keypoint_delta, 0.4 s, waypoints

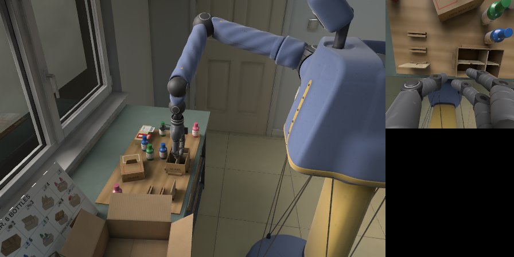R -67 895 1241, -1 100 1, 18 -1 98, 24, tips 0 -16 176, 15 46 178, -15 15 178. Base. Camera 1060, 0 52 86, 100 -1 0

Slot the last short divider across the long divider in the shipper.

R485502417478499508522500486t500500500i500501500m500500500 B500500500
